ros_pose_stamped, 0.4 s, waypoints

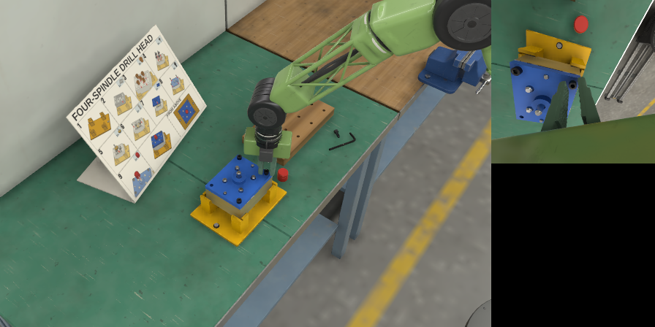R 916 167 112, 0 0 -100, -96 -28 0, 18. Base. Camera 586 1025 1202, 27 -60 -75, -91 -42 0
pose: {position: {x: 0.9162, y: 0.1669, z: 0.1124}, orientation: {x: 0.801, y: -0.599, z: -0.001, w: 0.001}}
gripper: {position: 0.0184}
base: {forward: 0.0000, left: 0.0000, turn_left: 0.000}

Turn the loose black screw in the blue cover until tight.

pose: {position: {x: 0.9165, y: 0.1670, z: 0.1119}, orientation: {x: 0.949, y: -0.316, z: 0.000, w: 0.001}}
base: {forward: 0.0000, left: 0.0002, turn_left: 0.000}
